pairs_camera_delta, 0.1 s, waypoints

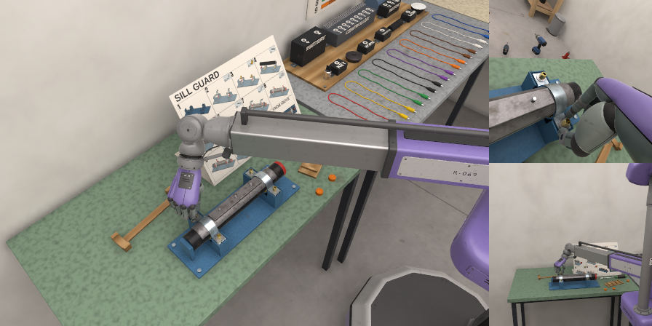R -130 132 1018, 1 66 75, -22 74 -64, 5, tips 15 30 121, 15 65 123, 6 37 87, -9 31 78, -18 32 70. Base. Camera 929, -2 -66 -75

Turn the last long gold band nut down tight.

position x=+1 y=-1 z=+0 rotation rx=+0.0 ry=+0.2 rz=+0.0 grip=-5 thumb thumb_x=+0 thumb_y=+4 thumb_z=+0 index index_x=+0 index_y=-5 index_z=-1 middle middle_x=+0 middle_y=+0 middle_z=+0 ring ring_x=+0 ring_y=+0 ring_z=+0 little little_x=+1 little_y=+0 little_z=+1 | base forward=+0 left=+0 turn_left=+0.0
